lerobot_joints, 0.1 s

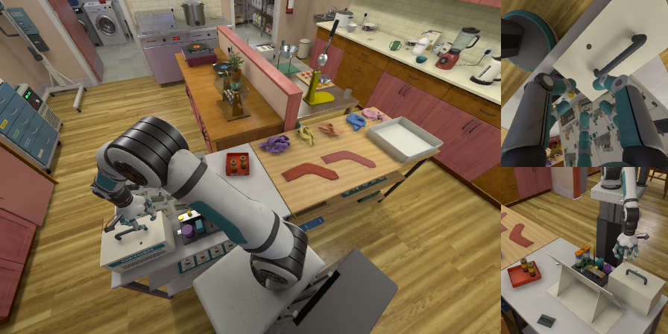R joints -31 41 95 0 44 53, 551 290 265, 0 -1 -100, 93 -37 0, 54, tips 0 -35 146, 33 -11 147, 21 29 147, -21 28 146, -33 -10 147. Torso joints 896. Base. Camera 3 141 1018, 50 -40 -77, -62 -79 0
{"j1.pos": -30.6, "j2.pos": 41.1, "j3.pos": 95.2, "j4.pos": -0.5, "j5.pos": 43.9, "j6.pos": 52.5, "grip.pos": 34, "thumb_x.pos": 0.0, "thumb_y.pos": -35.1, "thumb_z.pos": 146.5, "index_x.pos": 33.0, "index_y.pos": -10.6, "index_z.pos": 147.0, "middle_x.pos": 20.7, "middle_y.pos": 28.5, "middle_z.pos": 147.0, "ring_x.pos": -20.6, "ring_y.pos": 28.4, "ring_z.pos": 146.4, "little_x.pos": -33.4, "little_y.pos": -10.4, "little_z.pos": 146.6, "t1.pos": 896.3, "forward.pos": 0.0, "left.pos": 0.0, "turn_left.pos": 0.0}

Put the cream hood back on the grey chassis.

{"j1.pos": -33.8, "j2.pos": 45.8, "j3.pos": 87.0, "j4.pos": -0.3, "j5.pos": 47.0, "j6.pos": 51.1, "grip.pos": 34, "thumb_x.pos": 0.0, "thumb_y.pos": -34.7, "thumb_z.pos": 146.4, "index_x.pos": 32.4, "index_y.pos": -10.4, "index_z.pos": 147.0, "middle_x.pos": 20.5, "middle_y.pos": 27.9, "middle_z.pos": 147.0, "ring_x.pos": -20.4, "ring_y.pos": 28.1, "ring_z.pos": 146.4, "little_x.pos": -32.8, "little_y.pos": -10.6, "little_z.pos": 146.5, "t1.pos": 896.3, "forward.pos": -0.1, "left.pos": 0.0, "turn_left.pos": 0.0}
